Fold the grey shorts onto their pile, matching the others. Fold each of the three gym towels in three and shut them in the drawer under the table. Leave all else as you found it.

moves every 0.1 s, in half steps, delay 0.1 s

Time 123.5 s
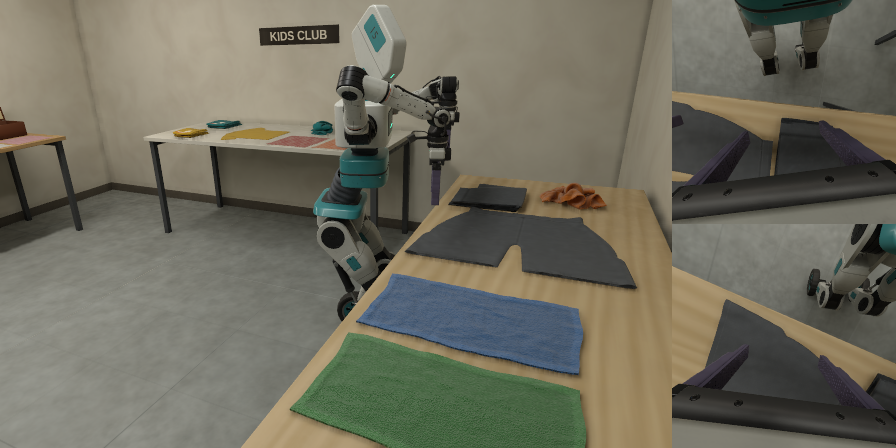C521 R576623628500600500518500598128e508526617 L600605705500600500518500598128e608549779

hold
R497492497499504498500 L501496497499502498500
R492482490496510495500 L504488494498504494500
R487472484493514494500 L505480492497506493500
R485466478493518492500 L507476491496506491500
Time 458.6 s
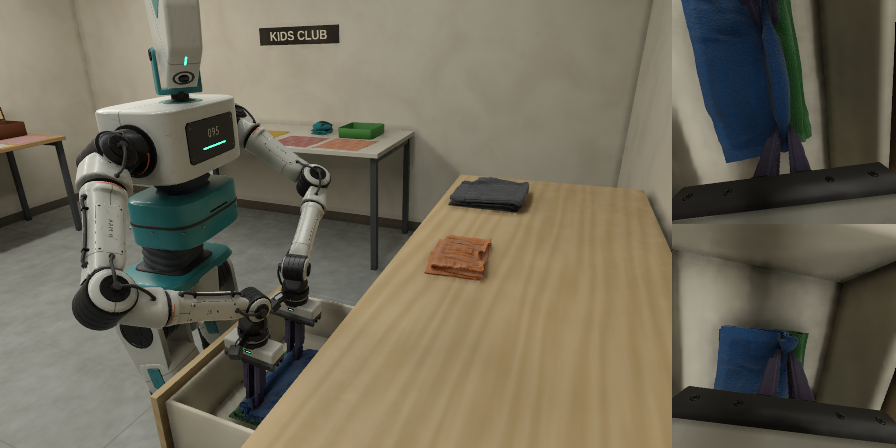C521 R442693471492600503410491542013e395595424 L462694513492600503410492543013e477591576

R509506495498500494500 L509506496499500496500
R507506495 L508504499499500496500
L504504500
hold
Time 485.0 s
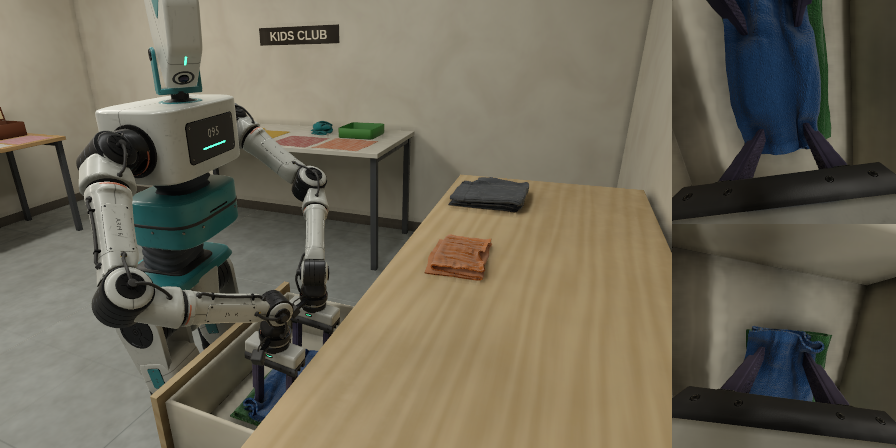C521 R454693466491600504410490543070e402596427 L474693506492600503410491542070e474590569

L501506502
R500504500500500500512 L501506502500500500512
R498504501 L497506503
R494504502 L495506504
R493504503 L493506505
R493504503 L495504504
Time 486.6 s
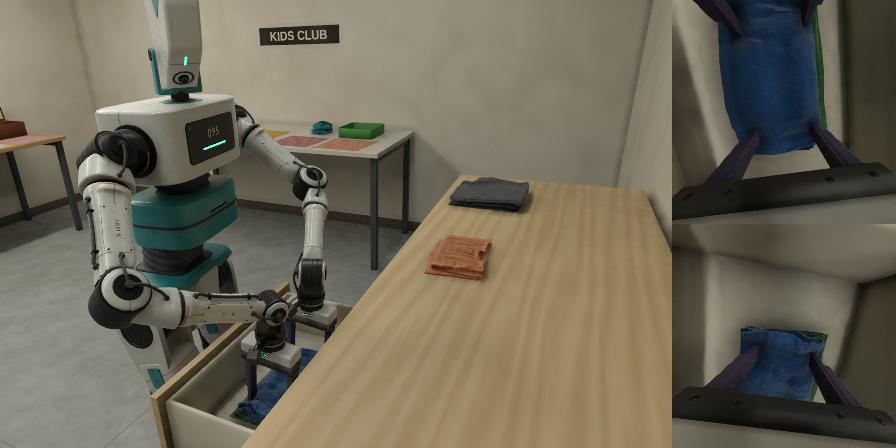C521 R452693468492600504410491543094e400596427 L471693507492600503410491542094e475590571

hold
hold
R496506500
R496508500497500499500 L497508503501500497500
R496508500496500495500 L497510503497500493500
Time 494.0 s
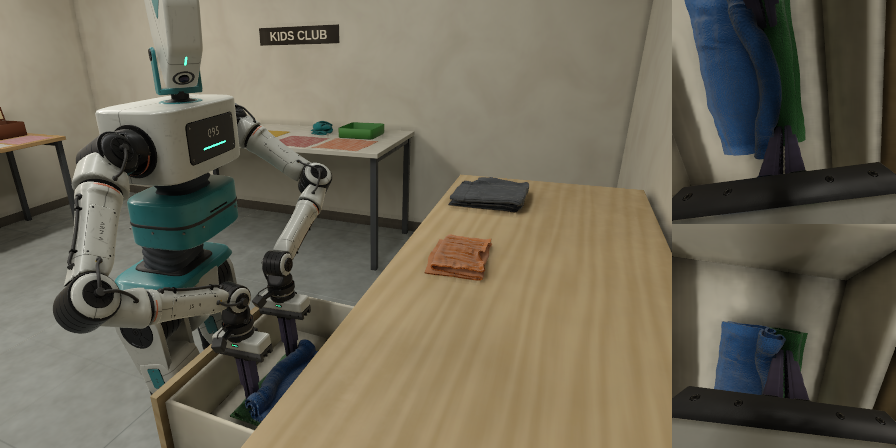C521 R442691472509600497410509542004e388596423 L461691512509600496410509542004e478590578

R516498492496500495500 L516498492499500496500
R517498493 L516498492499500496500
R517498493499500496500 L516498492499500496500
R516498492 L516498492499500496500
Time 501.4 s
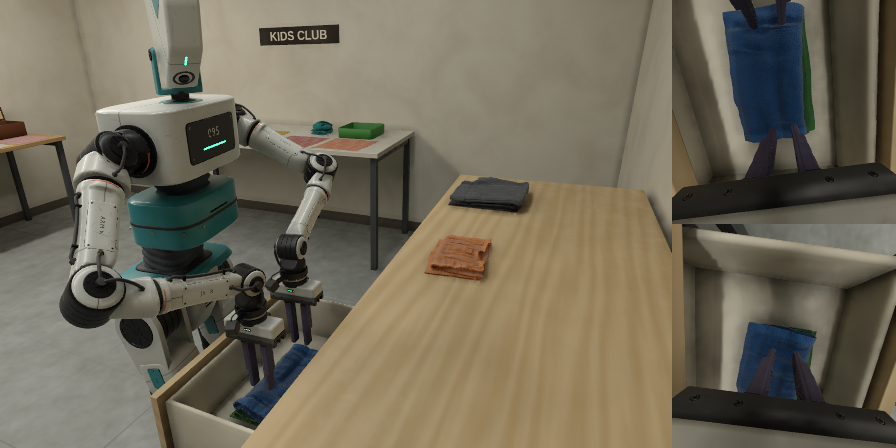C521 R449679468504600498410504542049e393592421 L469679509504600498410505542044e482583578

R512500493501500502500 L512500493501500502500
R512500493e512494498 L513500495
hold
hold
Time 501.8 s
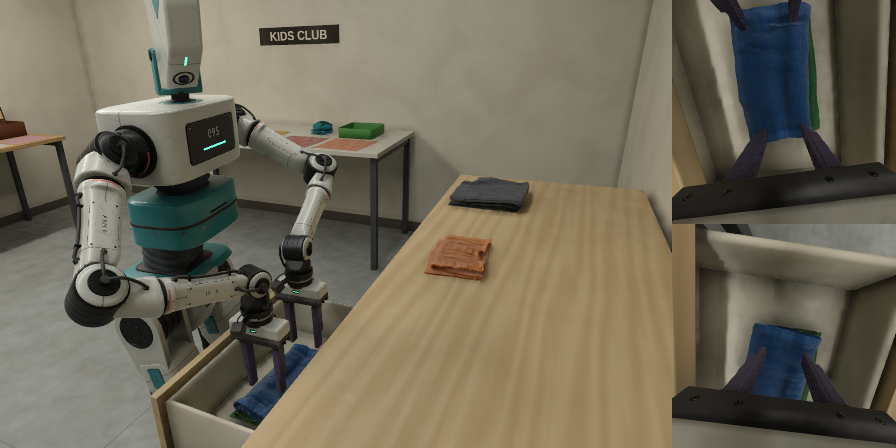C521 R452679467503600498409503542066e395591421 L471679508503600498410504542066e482583577

R500500500
L500500500
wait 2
R485502510499500498474 L489502504499502498474
R469504519 L476504509
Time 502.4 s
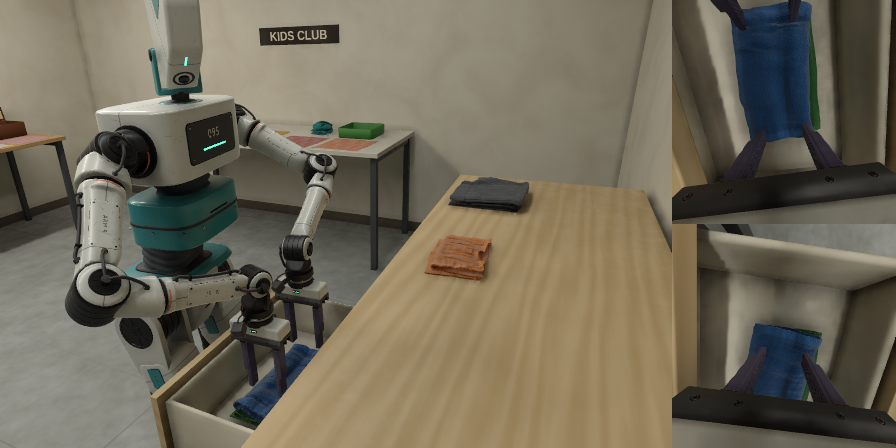C521 R451679468504600498410504542066e394591421 L470679508504600498410504543066e482583577

R461506522 L470508512499500496500
R463508521499500498500 L470510512499500496500
R465514520 L472512511499500496500
R469516519501500497500 L476514509498500494500
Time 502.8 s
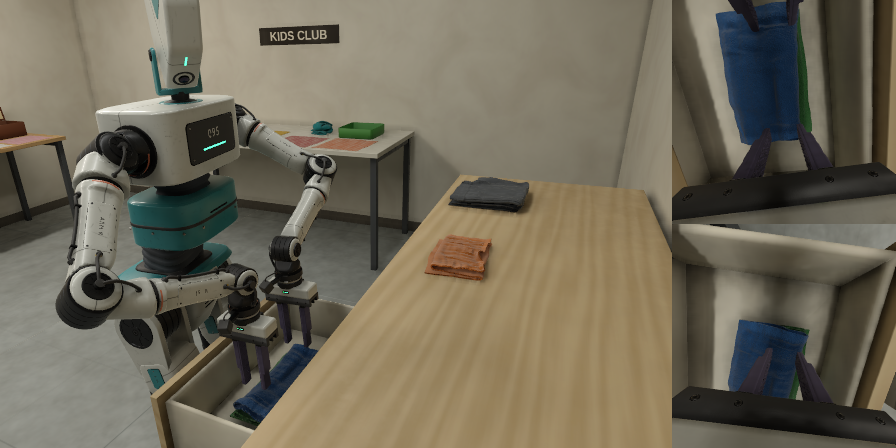C521 R442681472505600498410505542040e390593421 L464681511507600497410507543040e482585578

R480516514500500496500 L483516507498500494500
R488518507 L488518502499500496500
R495522504499500498500 L496522500499500496500
R498526501 L500526500498500494500
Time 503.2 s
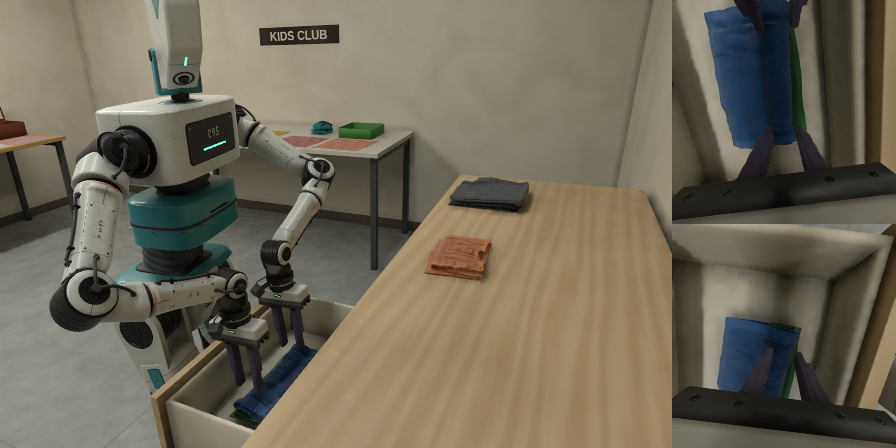C521 R439685474507600497410507542040e388594421 L461685512510599496410511543040e481586578

R500526500499500498500 L501528502
R500526500 L500528500497500497500
R500528500499500498500 L502526499
R500526500 L500524500499500496500
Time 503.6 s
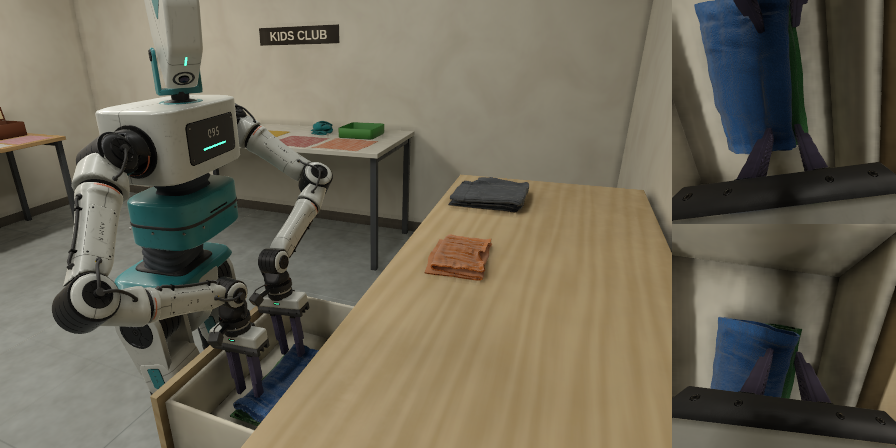C521 R439691474508600497410509542040e388597423 L461691512513599494411514542040e478590578

R498516501499500498500 L498516501
hold
L500500500
hold
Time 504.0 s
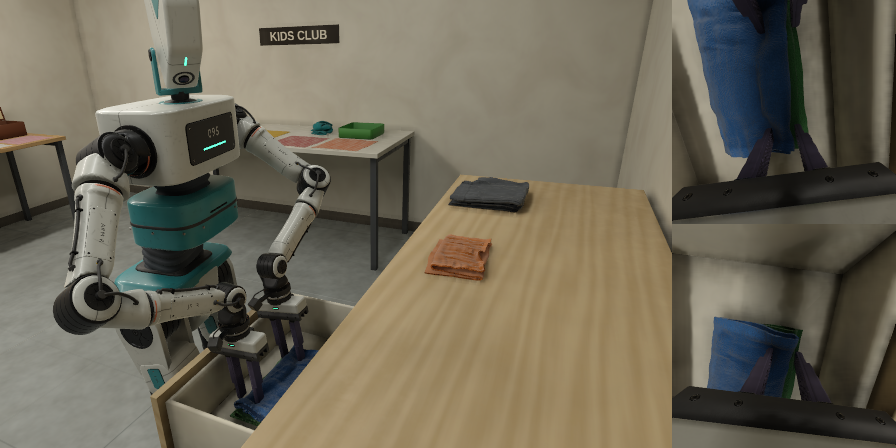C521 R439693474509599496410510542040e387597424 L461693512514599493411516542040e477592577

R500500500500500500497 L500500500500500500497
R502500499 L502500499
hold
R502502499501500502497 L502502499500500500497
R502502499 L502502499
R502500499500500500497 L502502499500500500497
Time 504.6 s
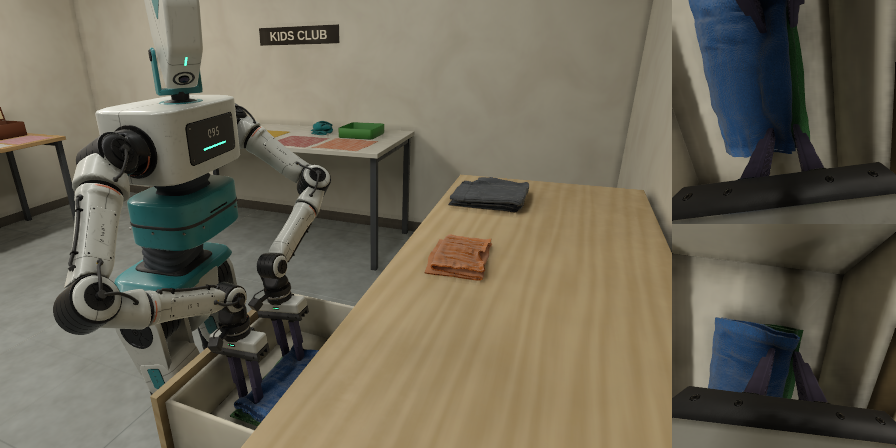C521 R440693474509600496410510542034e388597424 L462693512515599493411516542034e477591577

R503500497 L504500499
R501502497500500500497 L502500499501500502497
R502502499 L502500499
R502502499501500502497 L502502499500500500497
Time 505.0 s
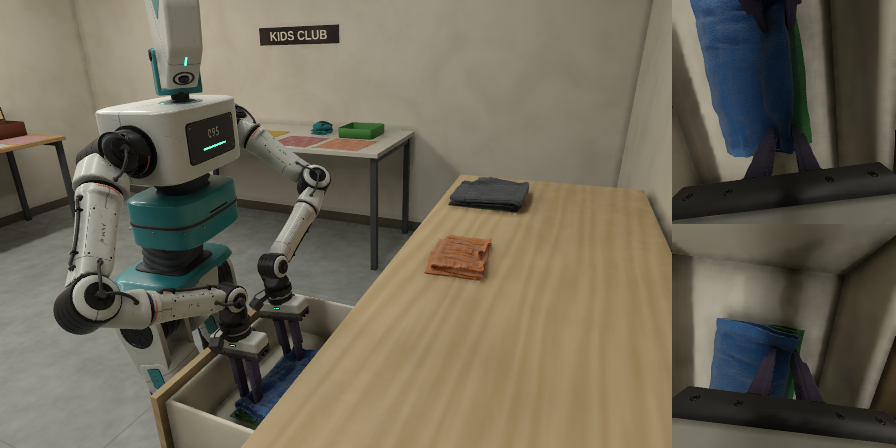C521 R440693474510599496410510542028e388597424 L462693511514599494411515542028e477591577

L504502499
R502500499500500500497 L502502499500500500497
R502500499 L504500499
R501502497500500500497 L502500499500500500497
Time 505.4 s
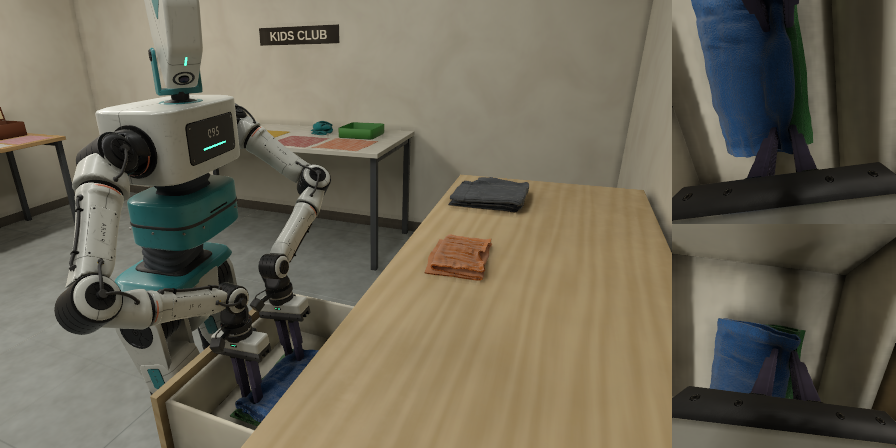C521 R441693474509600497410510542023e388597424 L462693511514599493411516542023e477591577

L504502499
R502502499500500500497 L502502499500500500497
R504500499 L501502497
R504500499500500500497 L503502497500500500497
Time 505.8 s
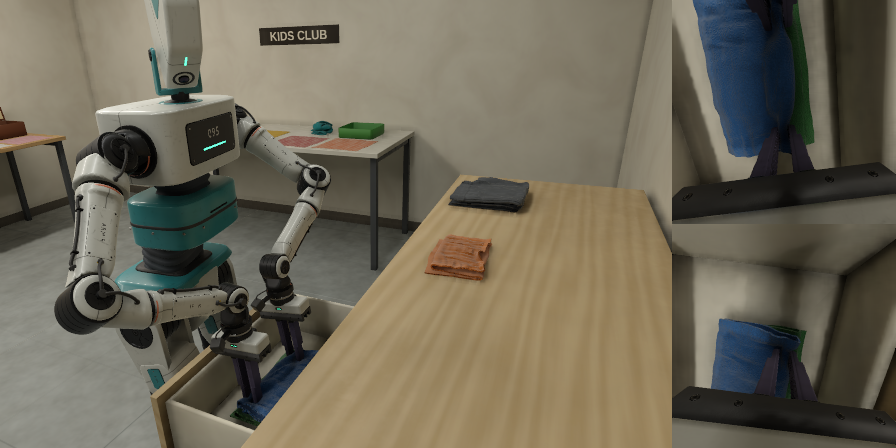C521 R441693473509599496410510542018e388597424 L463693511514599493411516542018e477591577

hold
R502502499501500502497 L502502499500500500497
L504502499
R502502499500500500497 L504502499500500500497
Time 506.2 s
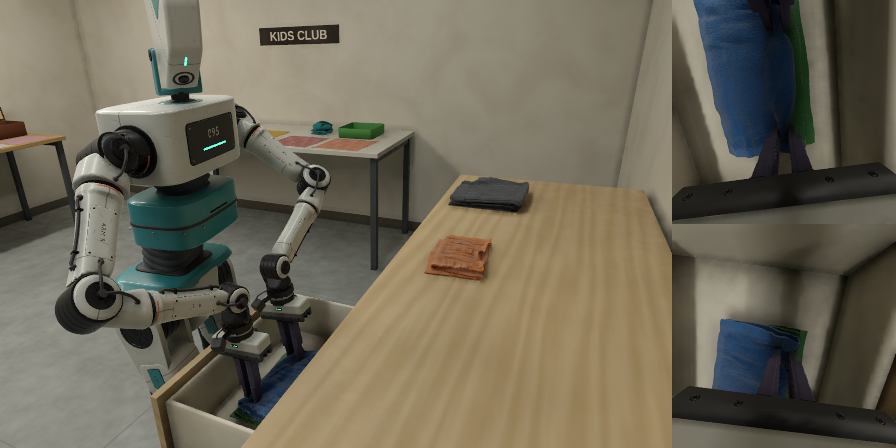C521 R441693473509600497410509542013e389597424 L463693511514599494411516542016e477591577

R504500499
R502500499500500500497 L504502499500500500497
R504502499
hold
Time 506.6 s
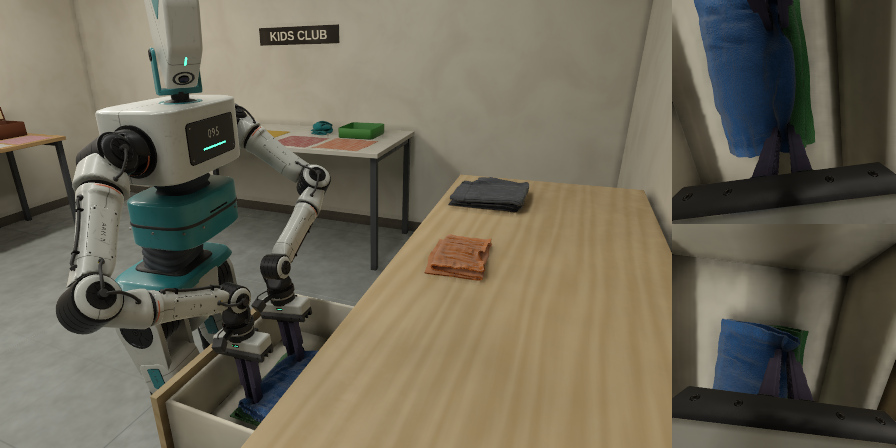C521 R442693473509600496410510542011e389597424 L464693510514599494411515542015e477591577

hold
hold
R500500500500500500497 L502502499500500500495
R500500500500500500497 L502502499500500500504
R500502500500500500497 L502502499500500500504
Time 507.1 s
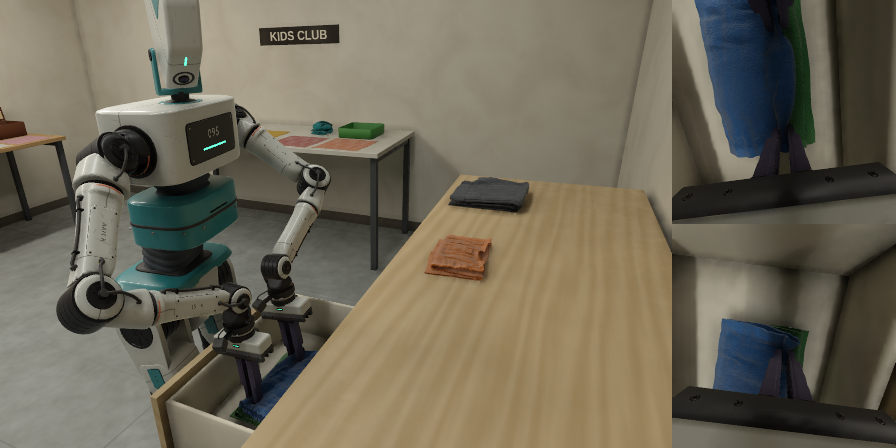C521 R442693473509600496410509542010e389597424 L464693510514599494411515543013e477591577

hold
R500502500
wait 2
R502492499499500496500 L503494501499500498500
R504484499496500495500 L504484500
R506478498495500493500 L506478498499500496504
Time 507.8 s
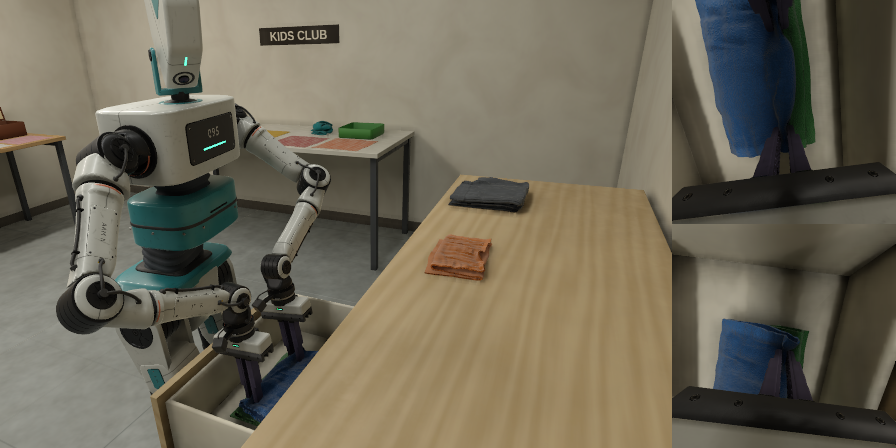C521 R442692473510599496410511542009e389597424 L464693510514599493411516543013e477591577

R507476497497500493500 L506474498
R509474495497500493497 L507472497499500496500
R510474494495500491500 L511472496498498494500
R514474492495500491500 L513472495498500494500
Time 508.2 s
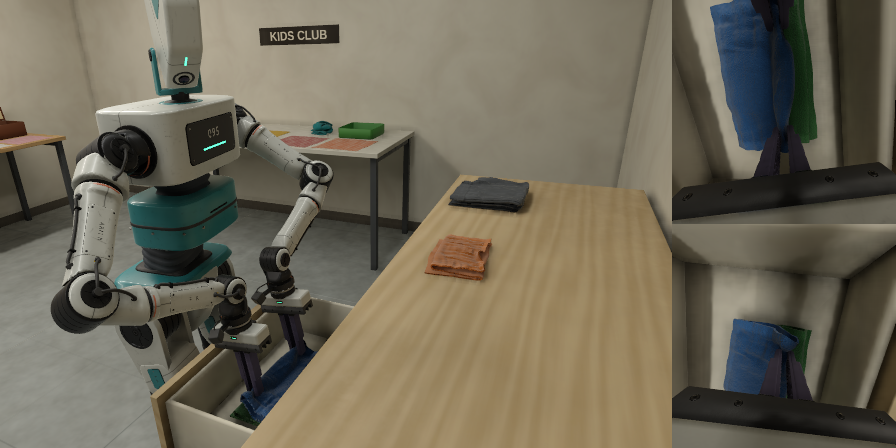C521 R443687472515599493411516542009e387596423 L465687510517598492411519542012e479588578

R517474493496500491500 L514474492496500495500
R521474492496500491500 L518474491496500495500
R524476489495500493500 L520476490497500493500
R527478487495500493500 L524478489497500493500e508482493
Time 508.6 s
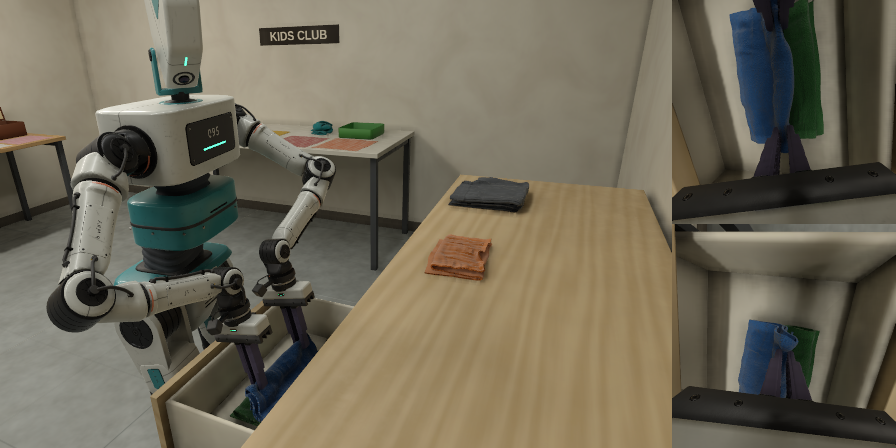C521 R448681470522597490412525541008e387594421 L469681508521597489412524541012e482584578

R529480487497500493500 L527480487497500493500
R527482487497500493500 L527482487497500493504
R525484488498500494500 L524484489497500493500
R516490492499500496500 L515492494498500494500
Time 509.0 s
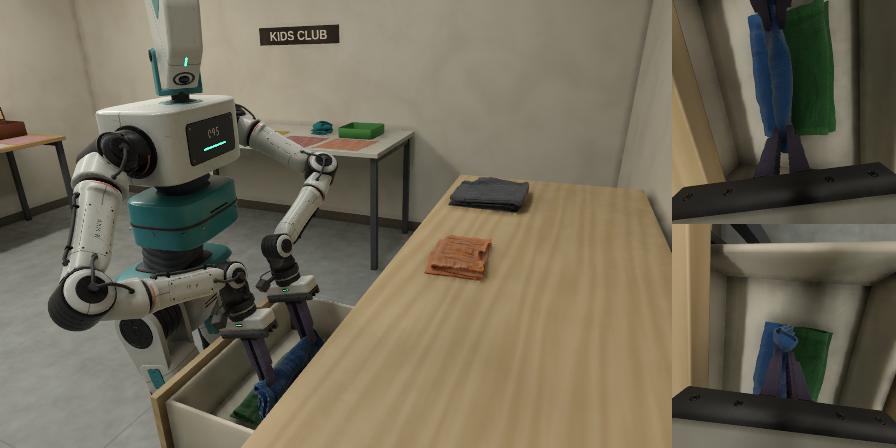C521 R453677468526596487414529541008e388593421 L474677506526596488413529541012e483582577

L506498498
R500502500500500500497
hold
hold
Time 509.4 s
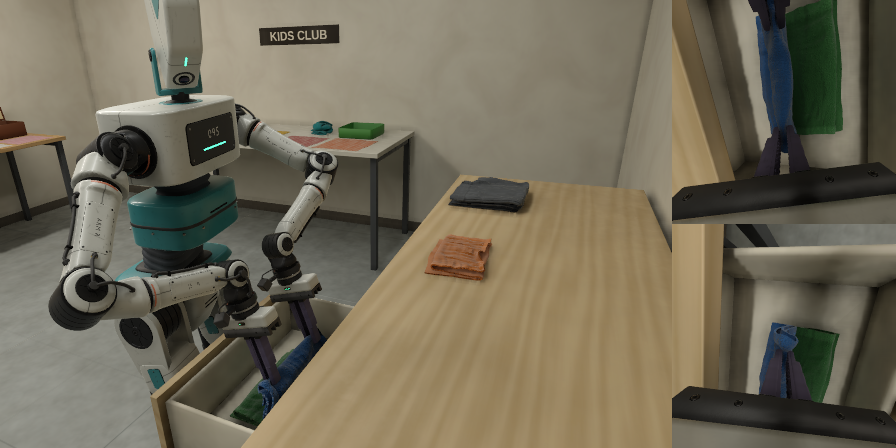C521 R455675467528595487414531541008e388593420 L476676505529595487414532540012e483581577

hold
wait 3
R504492499 L504492499501500502500
R509484496501500502500 L507484497501500504500
R514478492 L511480496501500504500
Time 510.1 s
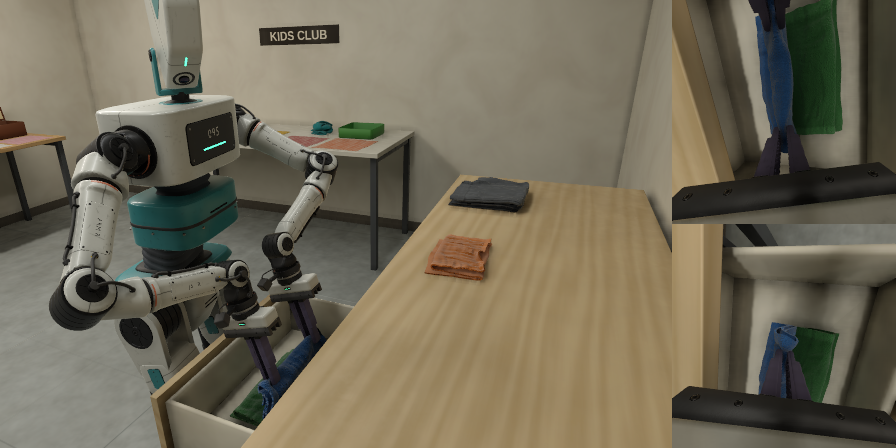C521 R456675466528595487414531541008e389592420 L476675505528595487414530541012e484580577

R516476492501500504500 L513480495501500504500
R517476493501500504500e517484493 L514478492501500504500
R517476493501500504500 L514478492501500504500
R516476492501500504500 L514478492501500504500
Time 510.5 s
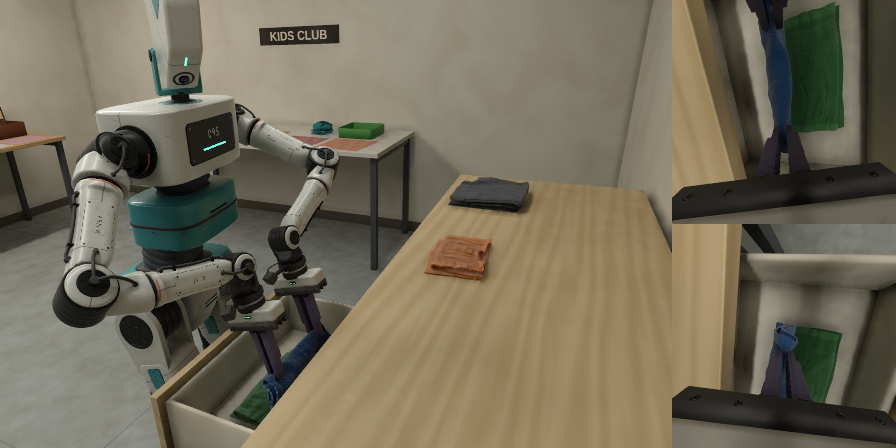C521 R459670465525596488413528541008e391590419 L479671503525596488413528541012e485578577

R514476492501500504500 L513478495501500504500
R512480493501500504500 L511480496501500504500
R513482495 L509482496501500504500
L506490498
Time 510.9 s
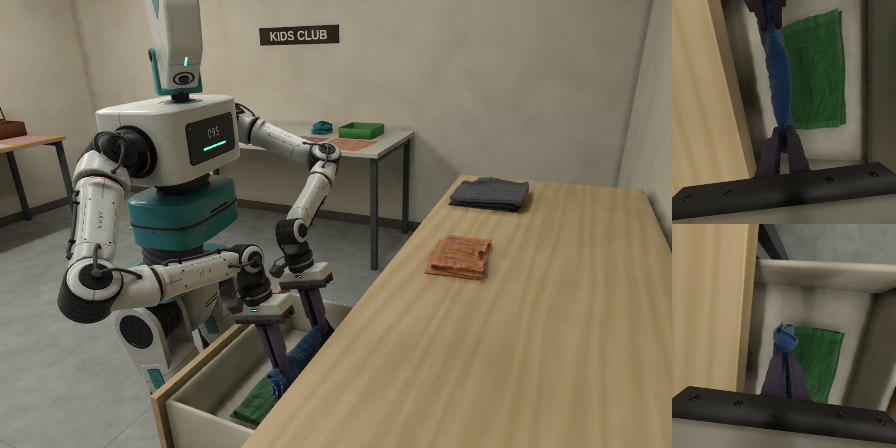C521 R462665463522597489412525541008e394587418 L482666502522597489412525541012e486574577

L502498499
R500500500
hold
hold
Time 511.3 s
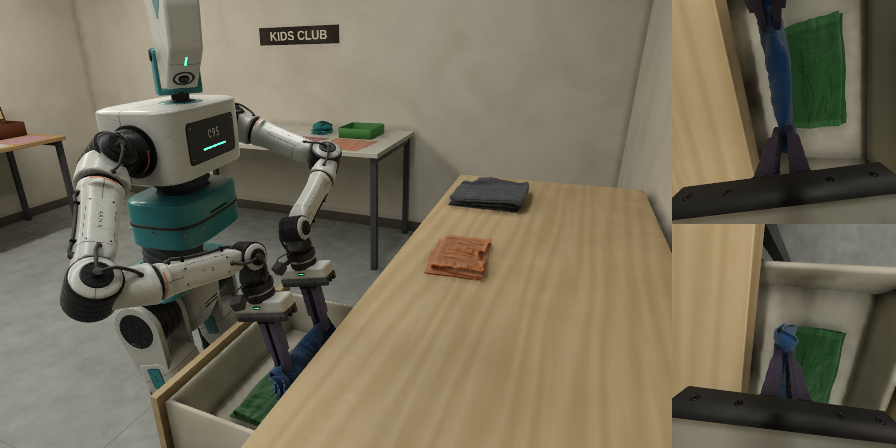C521 R463664463522597489412525541008e394587418 L482665502522597490412524541012e486574577

hold
hold
hold
R498500501501500502500
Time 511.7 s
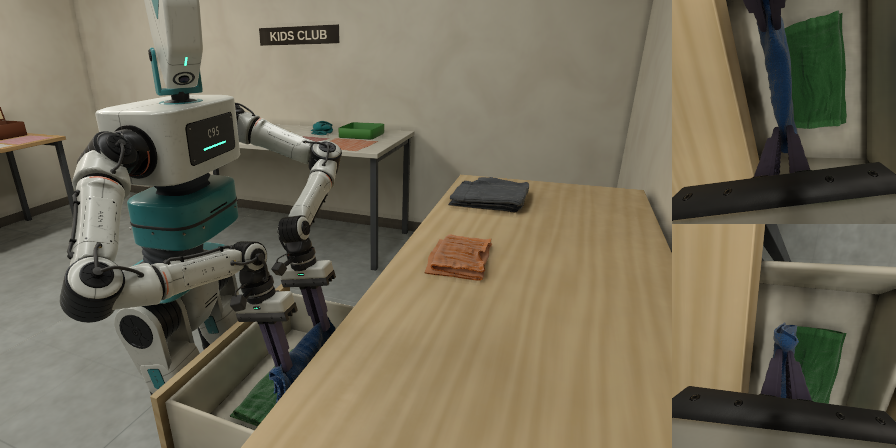C521 R463664463522597489412525541008e394587418 L482665502522597490412524541012e486574577

hold
hold
hold
hold
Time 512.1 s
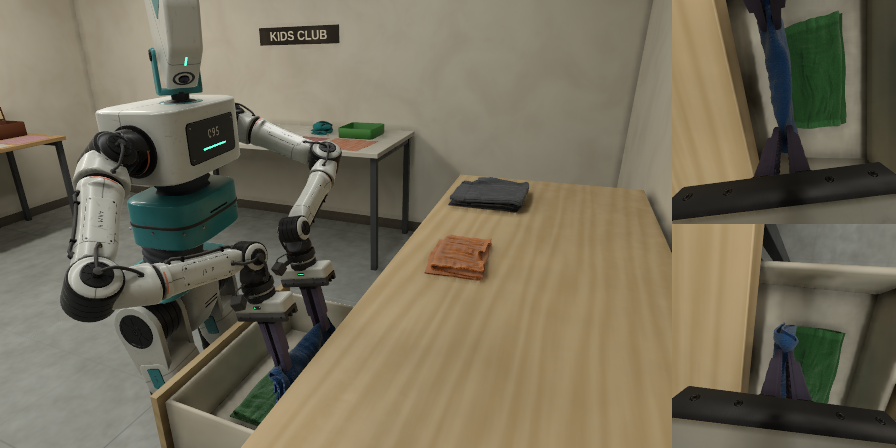C521 R463664463522597489412524541008e395587418 L482665502522597490412524541012e486574577

hold
R507494497 L507494497
R514488492 L513488495499500498500
R518486491499500498500 L517484493
R520486490 L516482492499500498500
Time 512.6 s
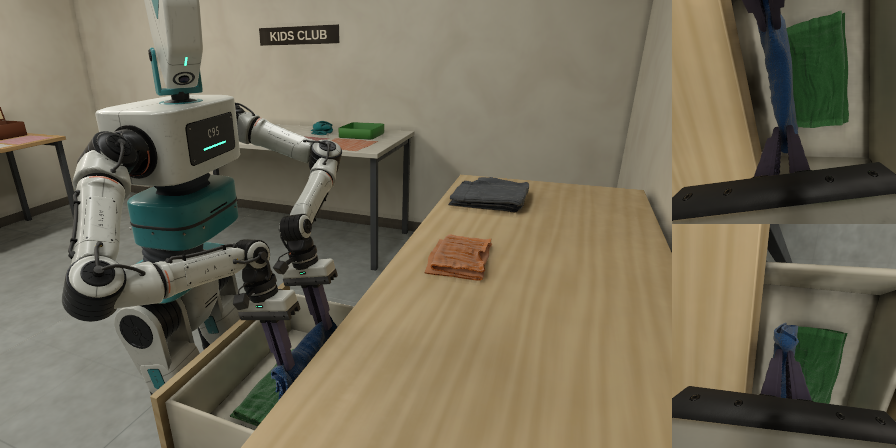C521 R465662462522597489412525541008e396586418 L484663501522597489412525541012e486573577

R520486490 L516482492
R516486492 L514486492499500498500
R509492496 L509492496
hold
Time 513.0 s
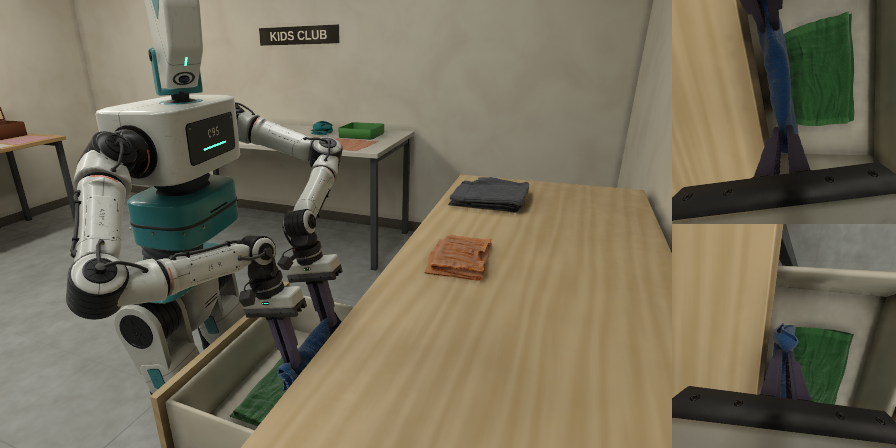C521 R468659460523597489412525541008e397585418 L487660499523597489413526541012e487571577

R500500500
hold
hold
hold
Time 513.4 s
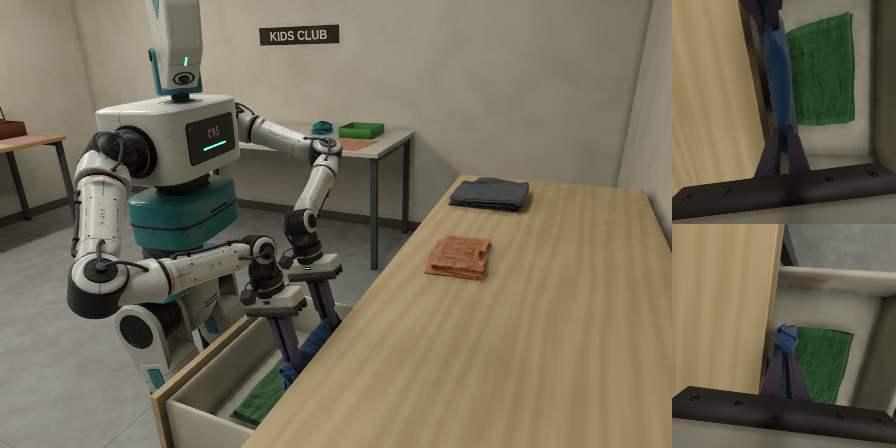C521 R468659460523597489412525541008e397585418 L487660499523597489413526541012e487571577

hold
hold
hold
hold
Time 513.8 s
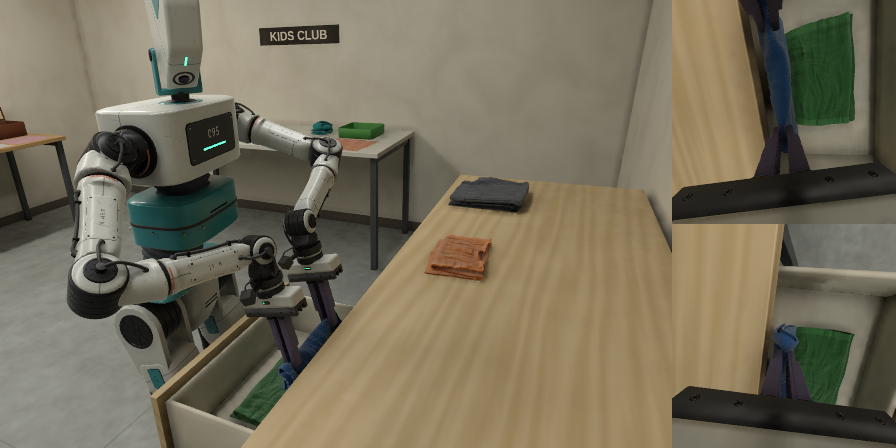C521 R468659460523597489412525541008e397585418 L487660499523597489413526541012e487571577

hold
hold
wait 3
R500510500499500498500 L500508500
R499520498 L498516501
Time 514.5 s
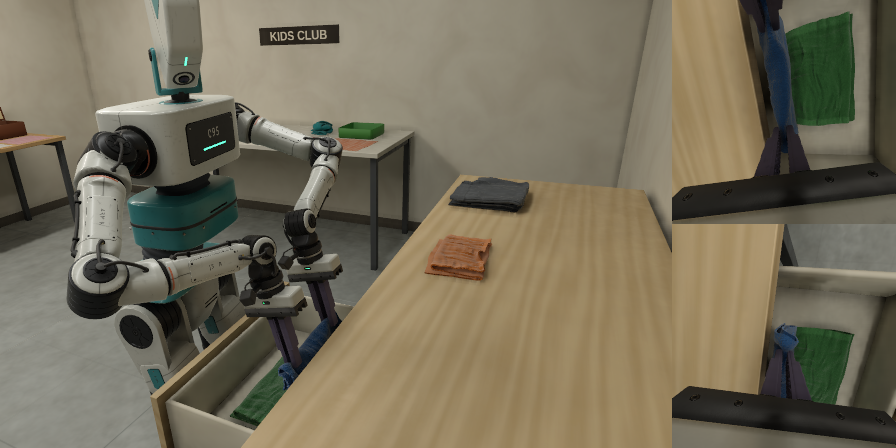C521 R469659460523597489412525541008e397586418 L487660499523597489413526541012e487571577

R497524499 L496520500
R498522501 L496520500501502502500
R496520501503500501500 L496522501
R496520501 L496522501501500502500
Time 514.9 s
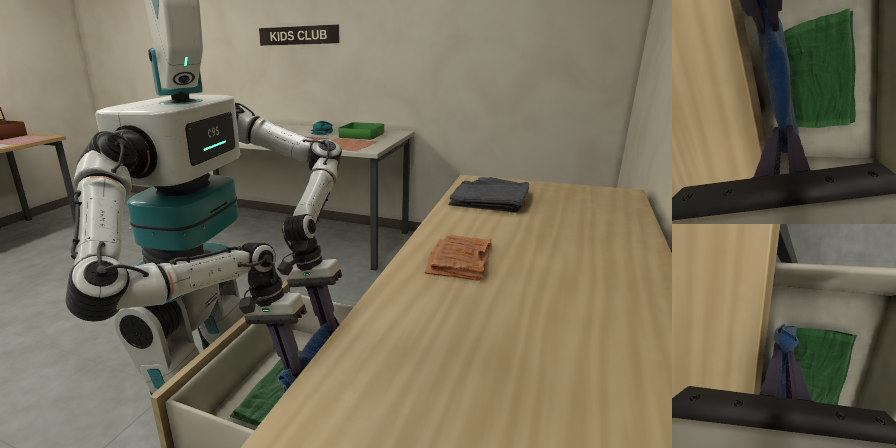C521 R468665460523597489413526541008e396587419 L487664500522597489413525542012e486574576

R493520503501500502500 L491520504501500502500
R488520507501500504500 L488518507503500503500
R482518509502500506500 L482518509501500504500
R476518511502500506500 L478520511502500506500
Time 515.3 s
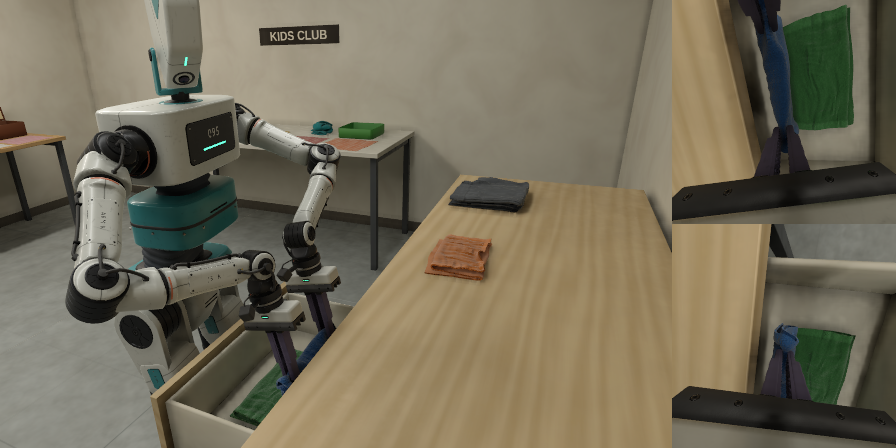C521 R466668461522597490412524541008e396588419 L485668500521597490412523542012e485576576

R473520513502500506500 L473520513502500506500
R471520513502500506500 L471518513503500507500
R471520513503500507500 L471518513505500507500
R471520513505500507500 L473522513505500507500
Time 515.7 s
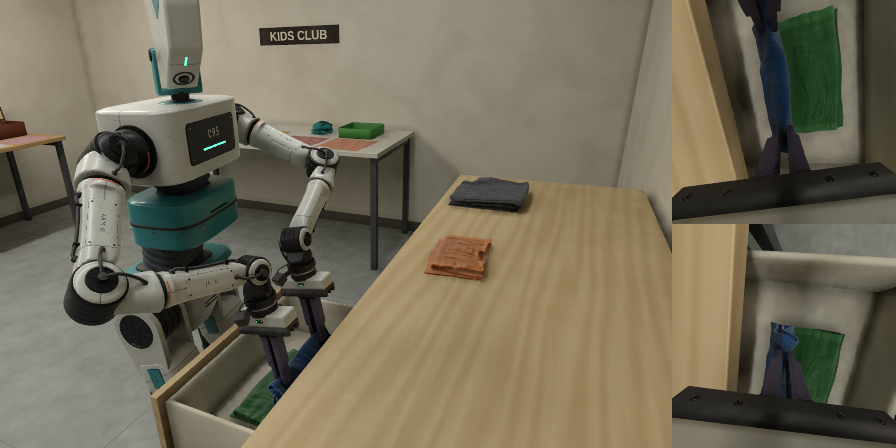C521 R460673464517598492411519542008e394590420 L479673503516598492411518542011e484579576

R471522513505500507500 L471522513503500507500
R471522513504500509500 L471522513503500507500
R471522513504500509500 L471522513504500509500
R471524513504500509500 L471524513504500509500
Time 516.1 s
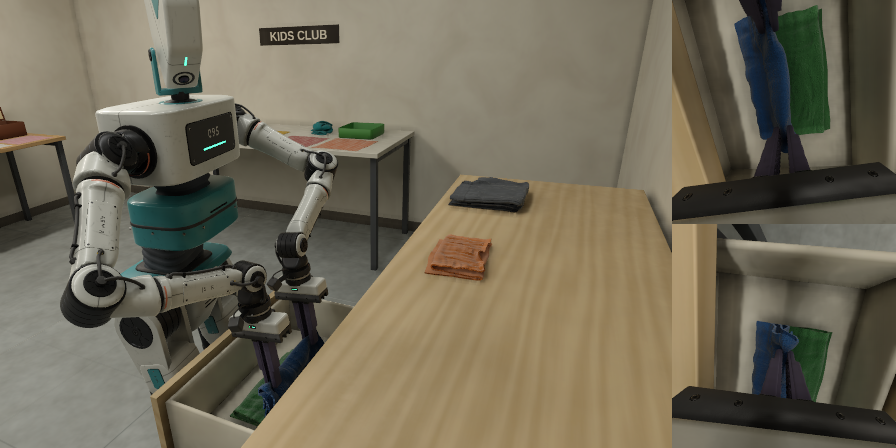C521 R454678467511599495410512542007e393592421 L472678506511599495410512543011e482582576

R472524511504500509500 L473522513503500507500
R475522512503500507500 L475522512503500507500
R476520511504500505500 L476522511503500507500
R476520511504500505500 L476520511502500506500
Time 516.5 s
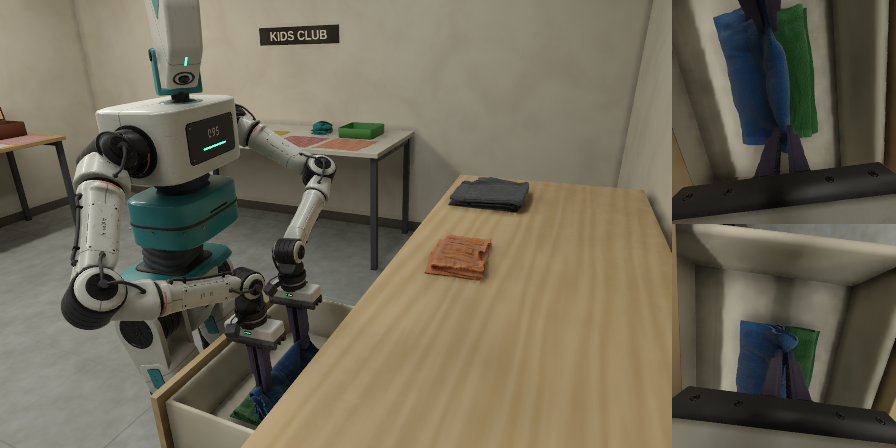C521 R449682469506600497410507543007e392593422 L467682509506600497410506543011e481585577

R478520509503500507500 L478520509502500506500
R480518510502500506500 L479518508504500505500
R484518508502500506500 L484516508504500505500
R483516507502500506500 L484516508502500506500
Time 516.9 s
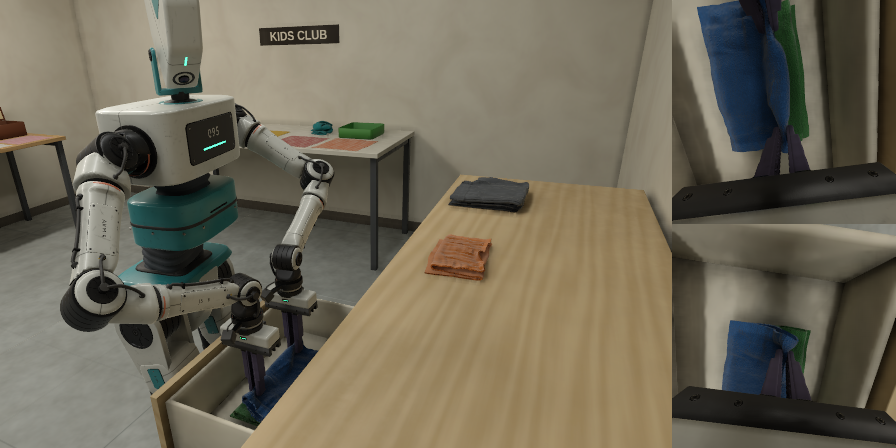C521 R444687472502600499410502543007e391595423 L463687511501600500410501543011e480587577

R487514505 L485514506
R489512504501500504500 L489512504501500504500
R491510504501500504500 L491510504
R493508505501500504500 L493510503501500504500
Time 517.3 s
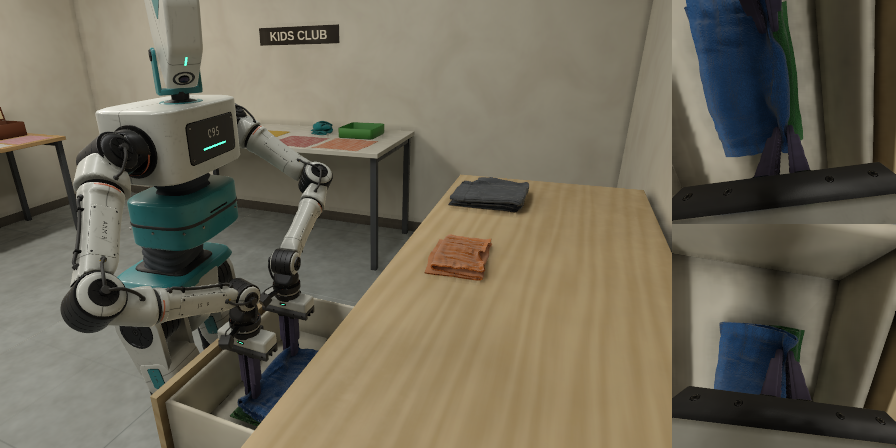C521 R441690473498600501410498543007e391596424 L459690512498600501410498543011e478590577

R495506504
L498502501
hold
hold
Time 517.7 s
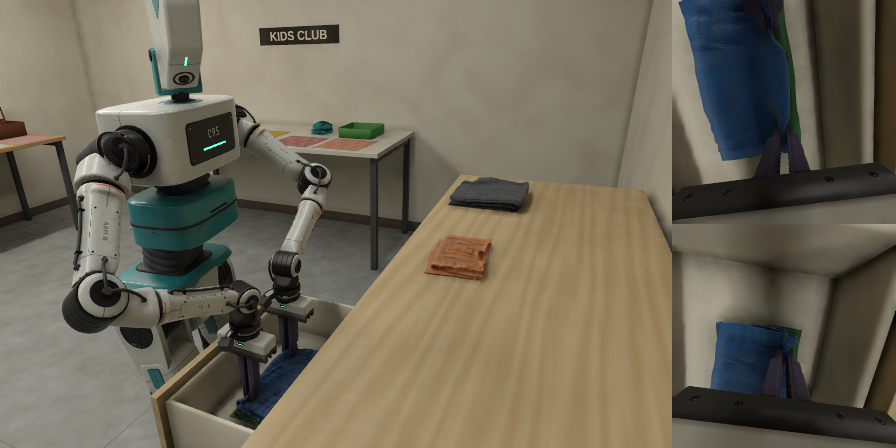C521 R440691473497600501410497543007e391597424 L459691513497600502410496543011e478590577

R498498501501500502539 L497500503501500502535
R494498502501500504500 L493498505
R494498502503500503500 L493498503501500502500
R494498502501500504500 L493498503501500504500
R493498503501500504500 L493498503
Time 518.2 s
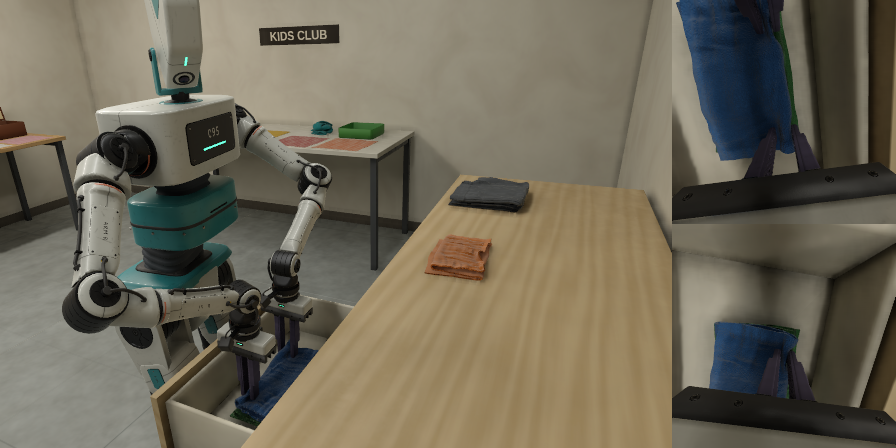C521 R439691474495600503410495543035e391596424 L457691513495600502410495543047e478590577

R494498502 L495498504503500501500
R496498501501500502500
L500500500501500502500
L500500500
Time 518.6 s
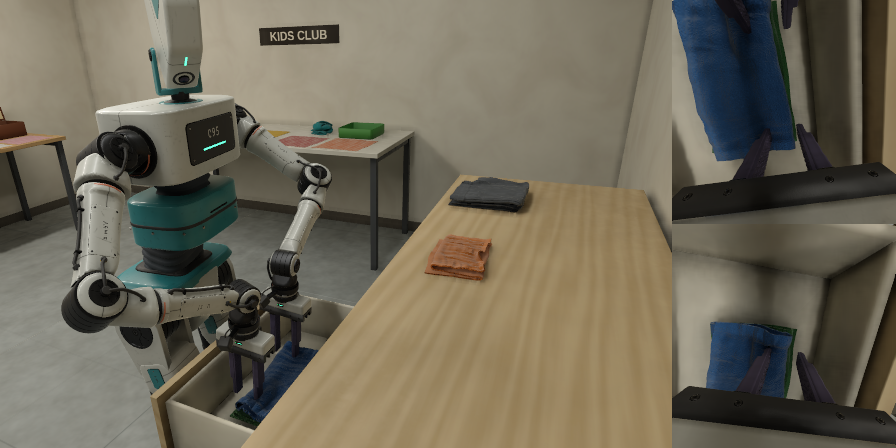C521 R438690474494600503410493543046e391596424 L456690514494600503410493543046e478590577

hold
R500498500500500500524 L500498500500500500514
R500488500501500497500 L500492500
R500478500 L500484500499500498500
